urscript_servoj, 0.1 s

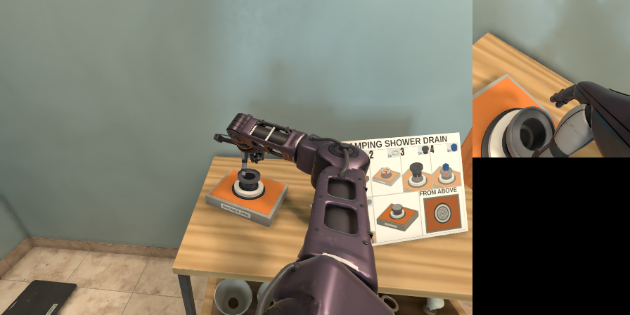R joints 33 95 -34 78 58 -81 77, 347 -662 134, 1 0 -100, 3 -100 0, 81, tips 12 -9 104, 20 88 105, 5 88 106, -8 34 53, -19 33 47. Torso joints 616. Base. Head -62 29. Camera 92 -84 524, 41 -77 -49, -88 -47 0
servoj([0.5835, 1.6547, -0.5878, 1.3690, 1.0105, -1.4083, 1.3429])
rq_move(0)
set_thumb([0.012, -0.009, 0.104])
set_index([0.020, 0.088, 0.105])
set_middle([0.005, 0.088, 0.106])
set_ring([-0.008, 0.034, 0.053])
set_little([-0.019, 0.033, 0.047])
set_torso([0.616])
set_base([0.000, 0.000, 0.0000])
set_head([-1.0860, 0.5086])

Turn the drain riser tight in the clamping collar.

servoj([0.5756, 1.7513, -0.6919, 1.4050, 1.1416, -1.1939, 1.1929])
set_thumb([0.011, -0.009, 0.104])
set_ring([-0.008, 0.034, 0.055])
set_little([-0.018, 0.033, 0.048])
set_base([0.000, 0.000, -0.0004])
